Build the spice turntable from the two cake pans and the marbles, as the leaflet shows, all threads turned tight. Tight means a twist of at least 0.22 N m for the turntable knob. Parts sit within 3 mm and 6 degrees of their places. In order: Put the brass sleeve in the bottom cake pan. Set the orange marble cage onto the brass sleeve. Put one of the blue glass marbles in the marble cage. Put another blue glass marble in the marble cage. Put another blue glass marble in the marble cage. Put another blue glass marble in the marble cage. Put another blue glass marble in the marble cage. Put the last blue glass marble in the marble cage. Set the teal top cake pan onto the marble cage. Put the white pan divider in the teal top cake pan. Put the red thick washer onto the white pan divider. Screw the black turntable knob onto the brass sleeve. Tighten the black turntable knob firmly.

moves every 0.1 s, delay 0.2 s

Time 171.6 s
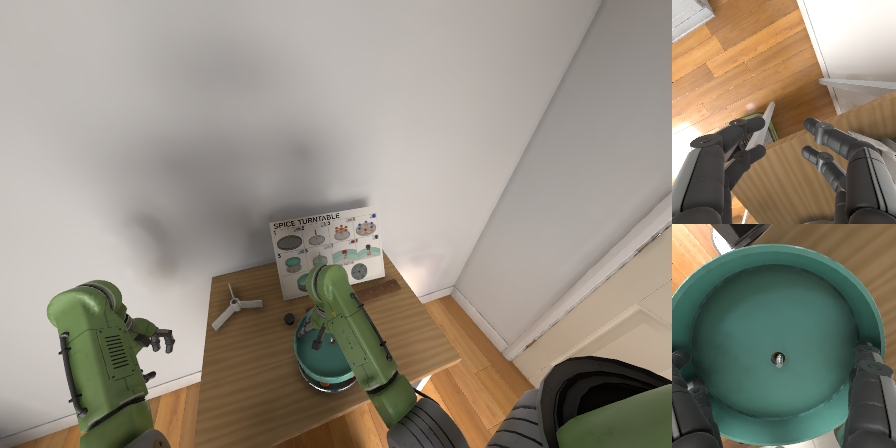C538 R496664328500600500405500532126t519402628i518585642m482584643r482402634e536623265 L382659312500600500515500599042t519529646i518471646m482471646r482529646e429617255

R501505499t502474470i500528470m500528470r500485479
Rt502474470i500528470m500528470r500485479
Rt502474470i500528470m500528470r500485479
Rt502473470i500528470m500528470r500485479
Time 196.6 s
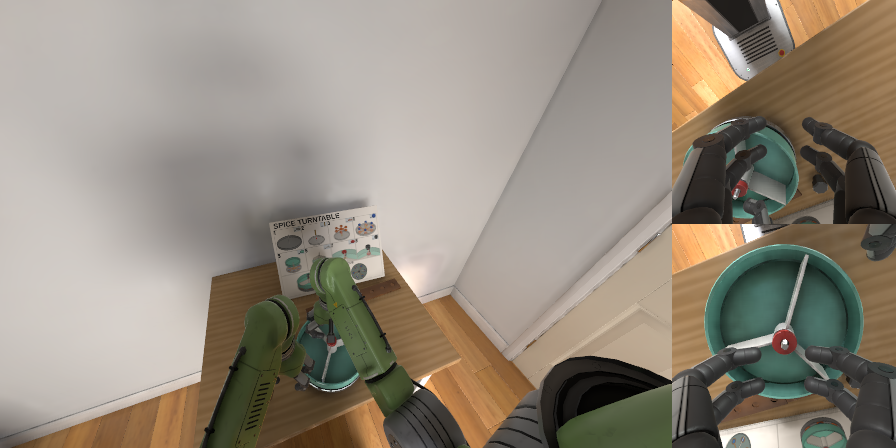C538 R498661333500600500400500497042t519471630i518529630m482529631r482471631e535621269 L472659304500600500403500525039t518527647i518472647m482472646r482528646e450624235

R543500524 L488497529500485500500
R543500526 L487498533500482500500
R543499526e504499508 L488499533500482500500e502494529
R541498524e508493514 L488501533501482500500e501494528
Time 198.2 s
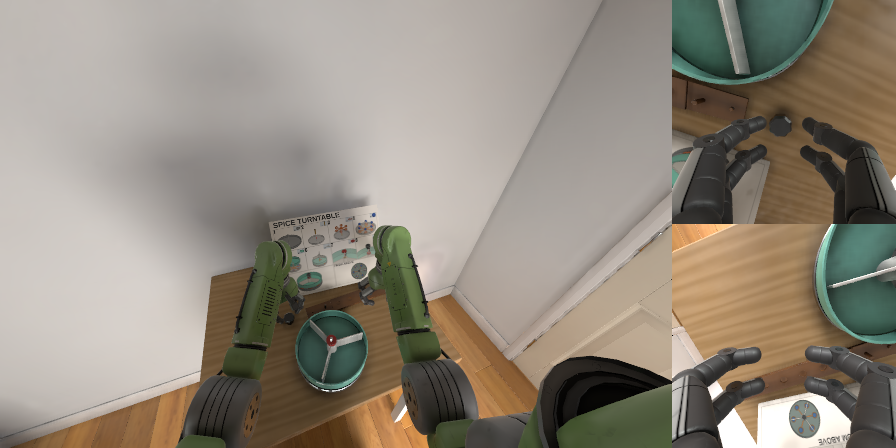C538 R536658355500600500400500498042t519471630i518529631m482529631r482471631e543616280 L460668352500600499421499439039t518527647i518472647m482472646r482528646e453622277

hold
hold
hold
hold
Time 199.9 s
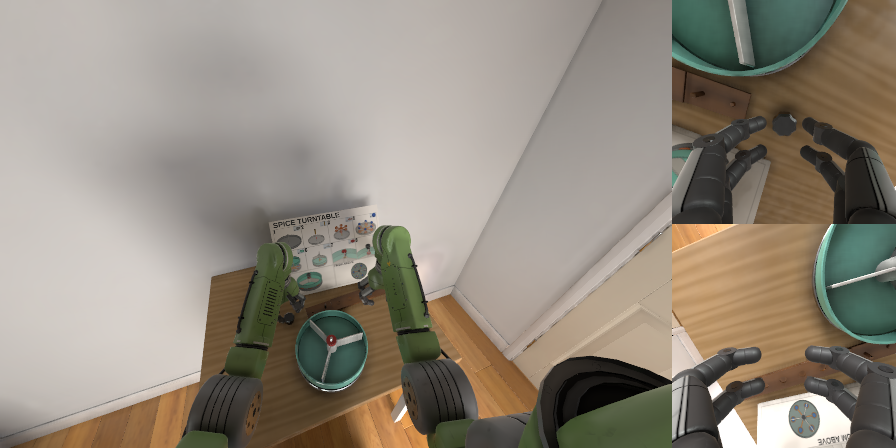C538 R536658355500600500400500498042t519471630i518529631m482529631r482471631e543616281 L460671353500600500422500437039t518527647i518472647m482472646r482528646e453623278

L499520498t500491500i500509500m500508500r500492500
L500513499t500488500i500512500m500512500r500488500
L500505499t500494500i500507500m500511500r500489500
Lt500495500i500506500m500505500r500495500
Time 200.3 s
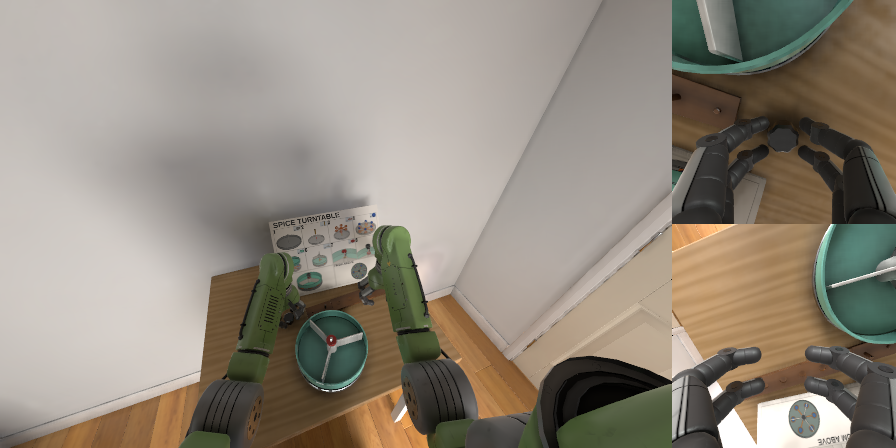C538 R536658355500600500400500498042t519471630i518529631m482529631r482471631e543616280 L460681353500600500423500436028t518522647i518477647m482476646r482523647e453627277

Lt500495498i500507497m500505498r500494498
Lt500486494i500519492m500517492r500483492
L499498499t500486494i500520491m500520491r500480491
L499492499t500489495i500516493m500516493r500484493
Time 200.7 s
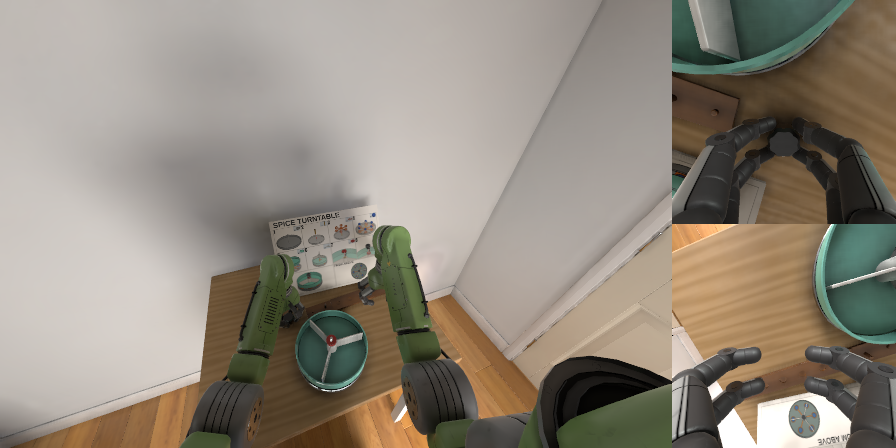C538 R536658355500600500400500498042t519471630i518529631m482529631r482471631e543616281 L460681353500600500423500436015t519515646i518484646m482484646r482516646e453628277

L500484498t499491496i500514494m500514495
L504473495500498499500t499492497m500513495r500486494
L508464492500496500500r500485494
L515459486499495500500t499490496i500516493m500516493r500483493
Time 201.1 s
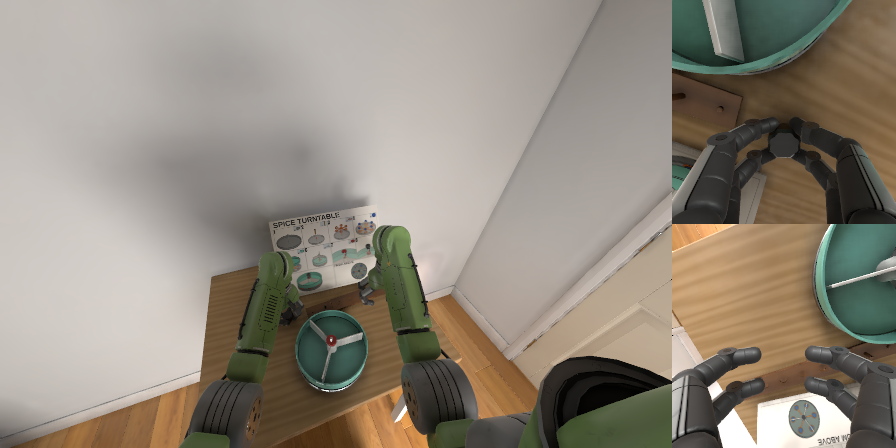C538 R536658355500600500400500498042t519471630i518529631m482529631r482471631e543616280 L460677353500600500423500436010t519512645i518487645m482486645r482514645e453627277

L522458481499495500500t499489495i500518493m500517493r500481492
L529463477500495500500
L535470475500495500500i500517493r500483493
L540480473499494500500t499490496i500516493m500515494r500484493
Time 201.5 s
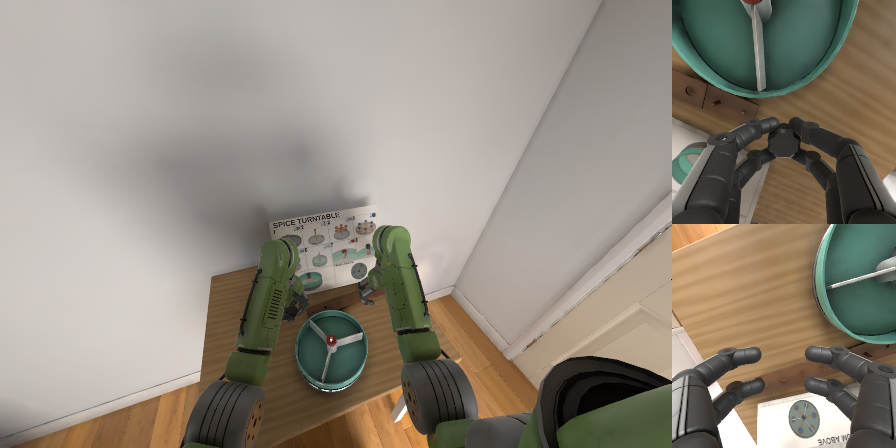C538 R536658355500600500400500498042t519471630i518529631m482529631r482471631e543616280 L467660347500600501428500431010t519512645i518487645m482486645r482514645e455621275

L543488472499494500500t499491496i500515493m500514494
L542494471499495500500r500485493
L538496473499496500500i500514494m500513495r500486494
L528497479499496499500t499492496
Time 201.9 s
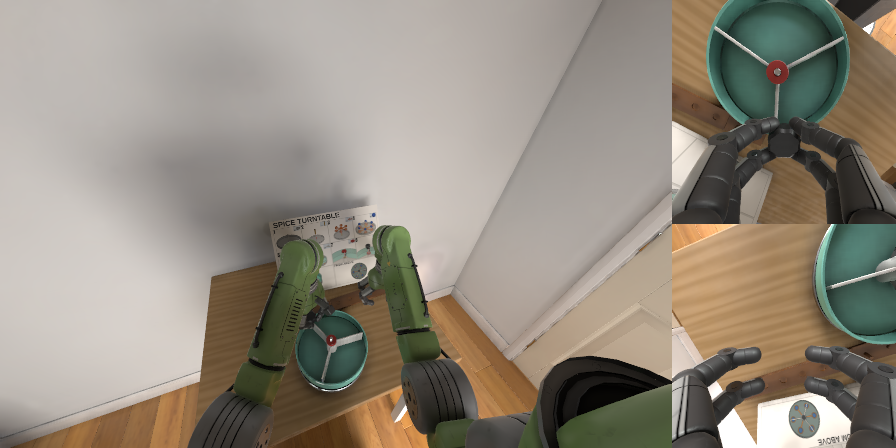C538 R536658355500600500400500498042t519471630i518529631m482529631r482471631e543616281 L484653336500600501434500425010t519512645i518487646m482486645r482514645e460618268

L518498486
L509499492
Lt499491496i501515493m501514494r501484493
Lt499490496i501516493m501516493r501482492
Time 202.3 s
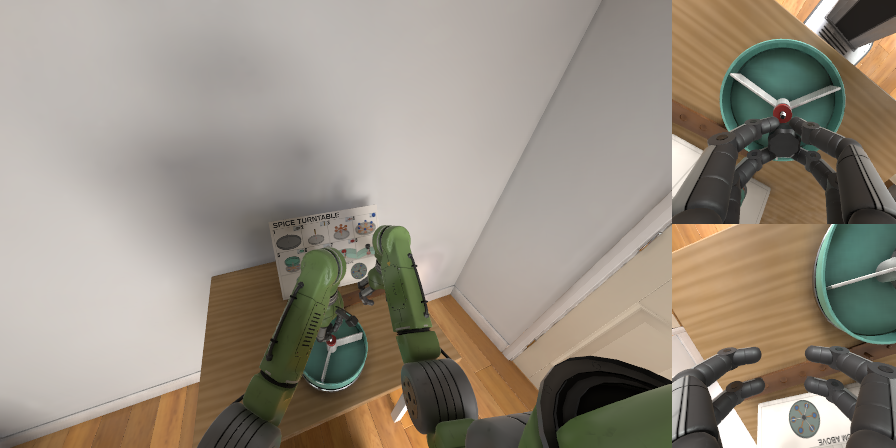C538 R536658355500600500400500498042t519471630i518529631m482529631r482471631e543616281 L495652329500600500437500422010t519513645i518487645m482486645r482514645e464618264

Lt499489496m501516493r501482492
Lm501516493r501482492
Lm501516493r501483492
Lt499490496i501516493m501515494r501484493
Lt499491496i501514494m501513495r501485494
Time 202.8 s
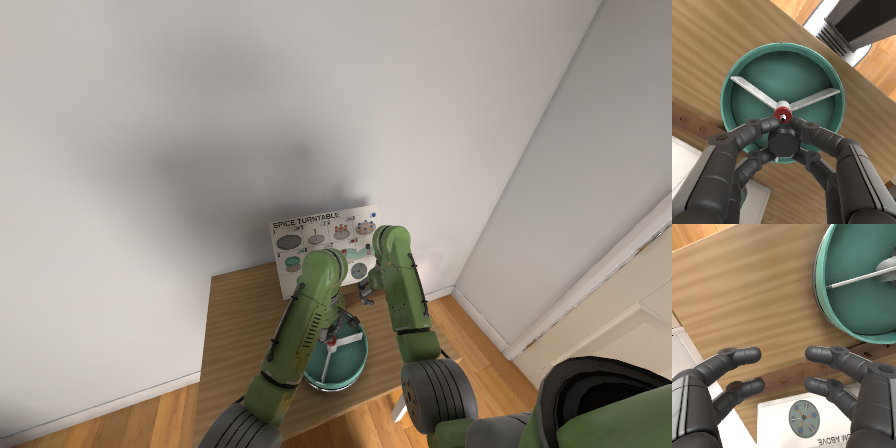C538 R536658355500600500400500498042t519471630i518529631m482529631r482471631e543616281 L495652328500600500437500422010t519512645i518487645m482486645r482514645e464617263

Lt499492496i501513494m501512495r501486494
Li501512495m501512496r501487495
L500499499500499500500t499493497i501512495m501511496r501488495
L501500498500494500500t499492497i501514494m501513495r501486494
L502501498501489500500i501515494m501514494r501485494
Re500501501 L503503497501485501500e501499498
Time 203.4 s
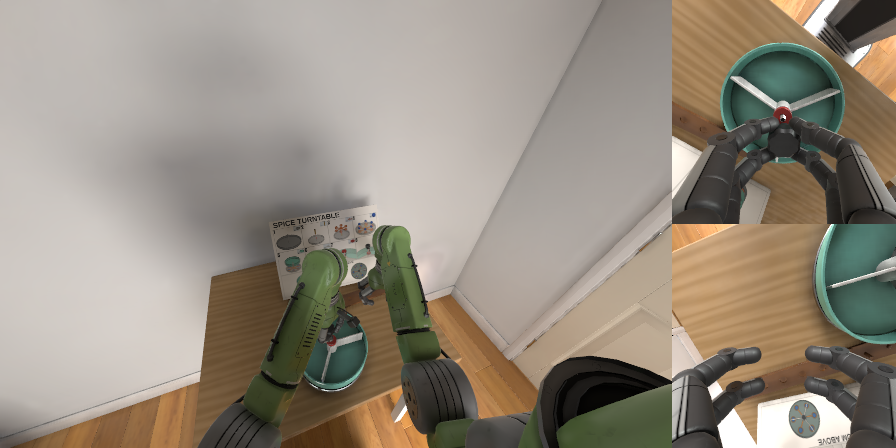C538 R536658355500600500400500498042t519471630i518529631m482529631r482471631e543616281 L495652328500600500438500422010t519512645i518487646m482486645r482514645e464617263

L503505497500483500500i501514494m501513494r501486494
L503509497500483500500
L502511497500485500500i501513494m501512495r501487494
L501510498500485500500i501513495m501512496r501487495
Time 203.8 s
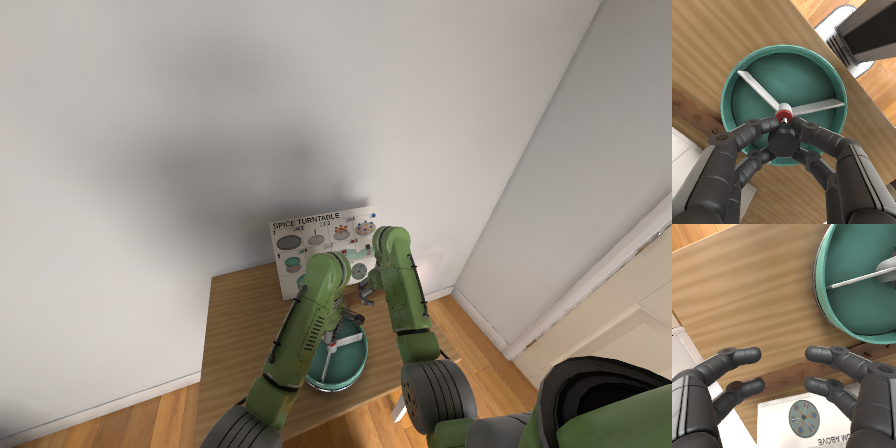C538 R536659355500600500400500497042t519471630i518529631m482529631r482471631e543617281 L496654328500600500454500411010t519513646i518487645m482486645r482514645e464619263

L500508499500484500500i501513495m501512496r501487495
L499506499500485500500i501513494m501512495r501485494
L499504498500488500500i501513495m501512495r501486495
L500502499501493500500i501513495m501512495r501487495
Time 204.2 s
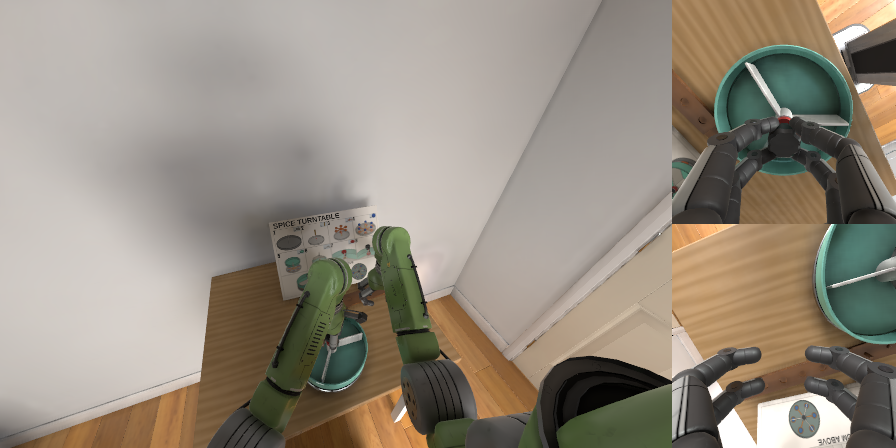C538 R536659355500600500400500497042t519471630i518529631m482529631r482471631e543617281 L497659327500600500479500402010t519513646i518487646m482486645r482514645e465624263

Lt499492497i501512495m501512495r501487495
Li501511495m501511495r501487495
L499501499i501511495m501511495r501488495
L499501499500504500500i501511495m501511495r501488495
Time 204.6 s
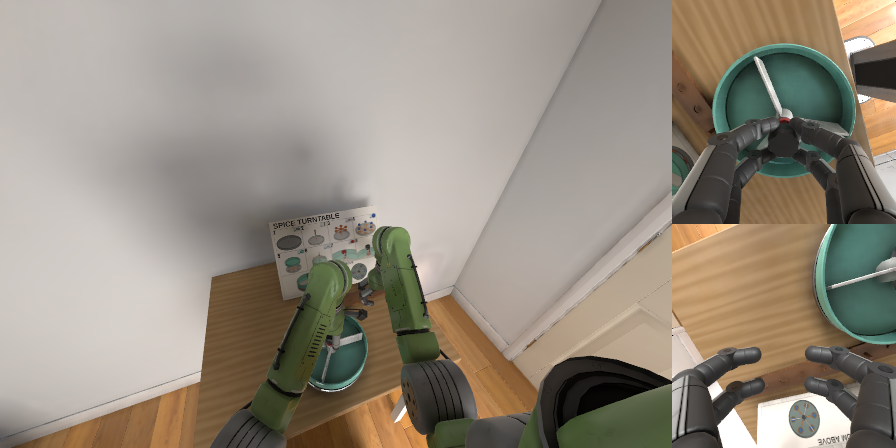C538 R536659355500600500400500498042t519471630i518529631m482529631r482471631e543617281 L497660328500600500487500401010t519513646i518487645m482486645r482514645e465625263

L499501499500523500500i501512495m501512495r501487495
L499501499500543500500t499492496i502513495m502513495r502485494
L499501499500554500500t499491496i502514495m502513495r502484494
L499501499500557500500i502514494m502513494r502484493
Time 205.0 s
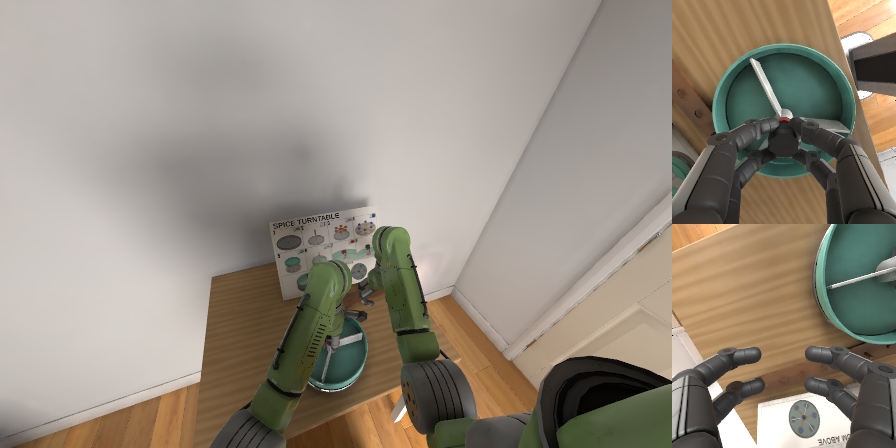C538 R536659355500600500400500498042t519471630i518529631m482529631r482471631e543617281 L497660328500600500475500403010t519513646i518487645m482486645r482515645e465624263

L499501499500558500500t498490496i502516494m502515494r502483493
L499501499500558500500i502516493m502515494r502483493
L499501499500557500500i502516493m502515494r502483493
L499501499500557500500i502516493m502515494r502483493
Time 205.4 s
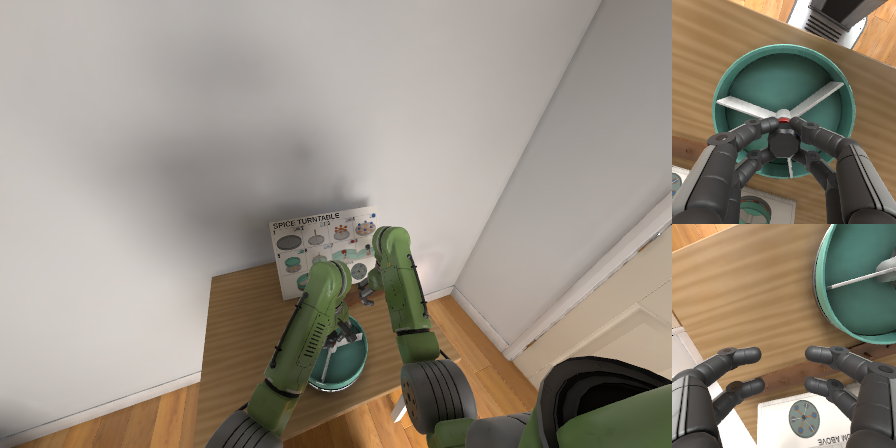C538 R536659355500600500400500497042t519471630i518529631m482529631r482471631e543617281 L497660328500600500409500459010t519512645i518487645m482486645r482514645e464620262

L500501499500557500500i502516493m502515494r502484493
L500501499500557500500i502516493m502515494r502484493
L500501499500558500500i502515494m502515494r502484494
L500501499500558500500i502515494m502514494r502484494
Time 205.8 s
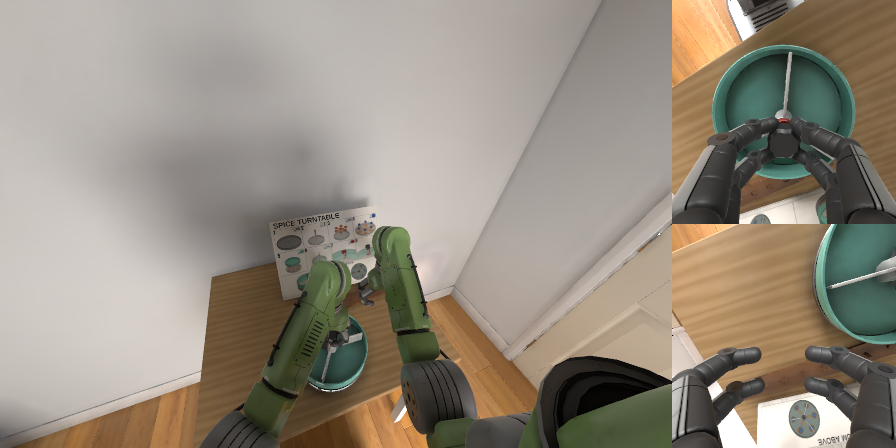C538 R536659355500600500400500498042t519471630i518529631m482529631r482471631e543617281 L497660328500600500404500528010t519512645i518487645m482486645r482514645e464617261

L500501499500557500500i502515494m502514494r502485494
L500501499500557500500t499491496i502515493m502514494r502485493e499497499
L500501499500557500500i502515493m502514494r502485493e500501500
L500501499500557500500i502515494m502514495r502485494e500503500
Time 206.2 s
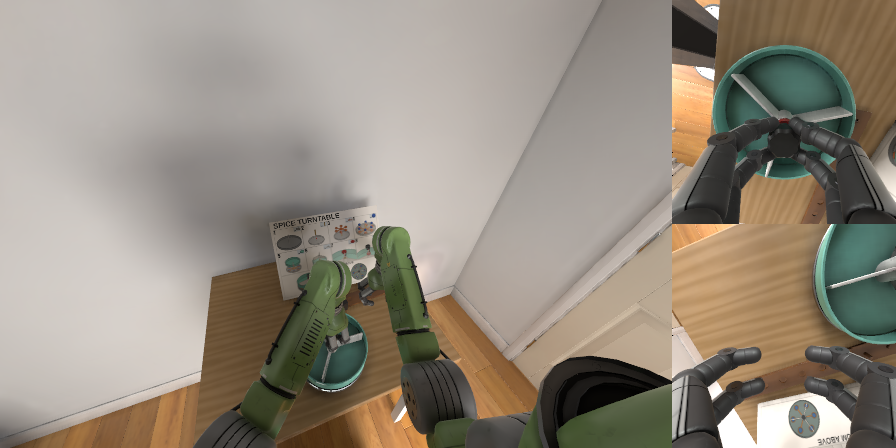C538 R536659355500600500400500498042t519471630i518529631m482529631r482471631e543617281 L497660328500600500465500594010t519512645i518487645m482486645r482514645e463613260

L500501499500557500500i502515493m502515494r502484493
L500501499500557499500t499490496i502516493m502516494r502483493
L500501499500557499500i502516493m502516493r502483493
L500501499500557500500i502516493m502516493r502483493
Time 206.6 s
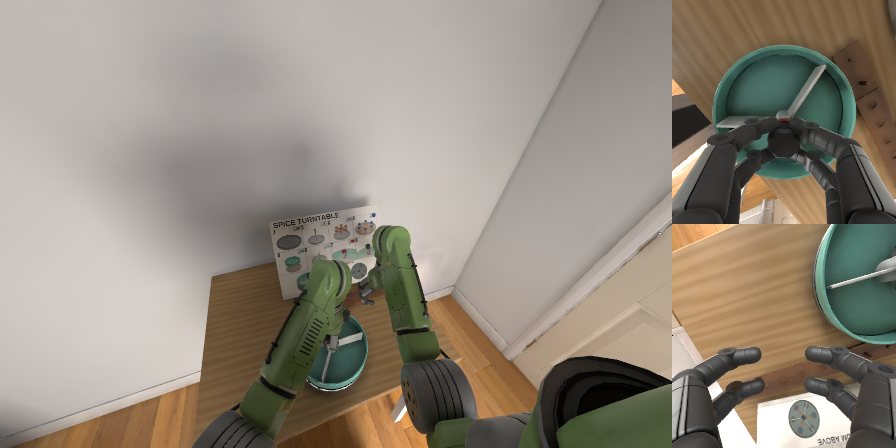C538 R536658355500600500400500497042t519471630i518529631m482529631r482471631e543616281 L497659328500600500545500590010t519512645i518487645m482486645r482514645e463611260

L500501499500557500500i502516493m502515494r502484493
L500501499500557500500t498491496i502516493m502515494r502485493
L500501499500557500500i502516493m502514494r502484493
L500501499500557500500t499493498i502512496m502511496r502488496
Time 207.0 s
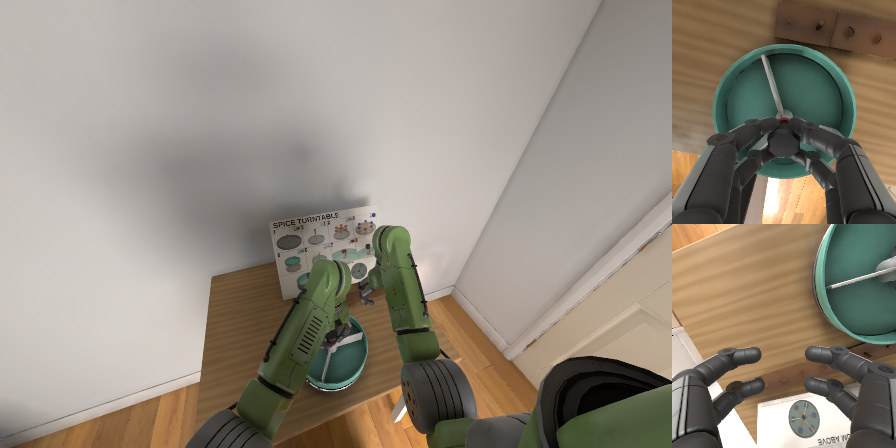C538 R536658355500600500400500497042t519471630i518529631m482529631r482471631e543616281 L497659328500600500592500538010t519512645i518487645m482486645r482514645e463608260

L499501499500557500500t500498499i501504499m501504499r501496499
L499501499500553500500t500501500i500499500m500499500r500501500
L500502499500534500500i500499500r500501500
L500502499500514500500t500502500i500498500m500498500r500501500
